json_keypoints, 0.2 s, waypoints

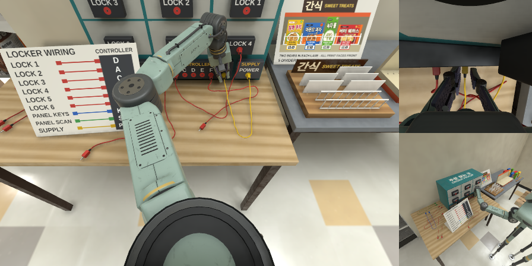R 922 -108 66, 23 -26 -94, 2 -96 27, 21. Base. Head 0 53. Camera 230 0 566, 60 0 -80, 0 -100 0
{"arm": {"points": [893.8, -77.5, 178.9, 921.2, -88.7, 60.8, 922.1, -128.0, 71.8]}, "base": [0.0, 0.0, 0.000], "head": [-0.001, 0.929]}

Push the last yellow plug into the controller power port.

{"arm": {"points": [893.0, -76.7, 180.0, 920.6, -86.7, 61.5, 921.5, -129.0, 73.5]}, "base": [-0.2, -0.2, 0.000]}
